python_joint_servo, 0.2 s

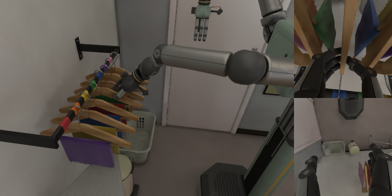R joints 157 27 -133 104 -74 53 62, 476 -205 1390, 0 0 -100, 0 100 0, 126, tips 0 -75 145, 23 74 147, 0 74 147, -23 74 147. L joints 105 25 -114 66 -44 -9 43, 847 192 1214, 70 -5 -71, 2 100 -4, 6, tips 0 14 144, 23 -9 147, 0 -10 147, -23 -11 147. Torso joints 894. Base. Camera 591 865 1729, 13 -79 -60, -99 -16 0
right.servo_j([2.732, 0.479, -2.316, 1.822, -1.297, 0.923, 1.078])
right.gripper.move(0.126)
right.move_thumb(0.000, -0.075, 0.145)
right.move_index(0.023, 0.074, 0.147)
right.move_middle(0.000, 0.074, 0.147)
right.move_ring(-0.023, 0.074, 0.147)
left.servo_j([1.837, 0.437, -1.997, 1.156, -0.771, -0.153, 0.756])
left.gripper.move(0.006)
left.move_thumb(0.000, 0.014, 0.144)
left.move_index(0.023, -0.009, 0.147)
left.move_middle(0.000, -0.010, 0.147)
left.move_ring(-0.023, -0.011, 0.147)
torso.move(0.894)
base.move(0.000, 0.000, 0.000)

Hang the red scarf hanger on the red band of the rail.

right.servo_j([2.733, 0.480, -2.316, 1.823, -1.297, 0.922, 1.079])
left.servo_j([1.864, 0.457, -1.984, 1.199, -0.801, -0.162, 0.768])
left.gripper.move(0.000)
left.move_thumb(0.000, -0.012, 0.130)
left.move_index(0.023, 0.006, 0.140)
left.move_middle(0.000, 0.004, 0.140)
left.move_ring(-0.023, 0.003, 0.140)
